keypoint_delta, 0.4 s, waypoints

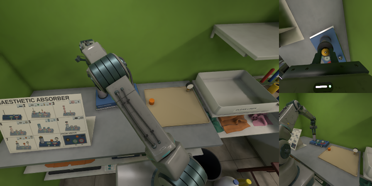R -256 539 603, -1 100 0, 12 0 99, 26. Base. Camera 723, 0 73 68, 100 0 0

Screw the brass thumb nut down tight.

R499501500499500527504500473 B500500500
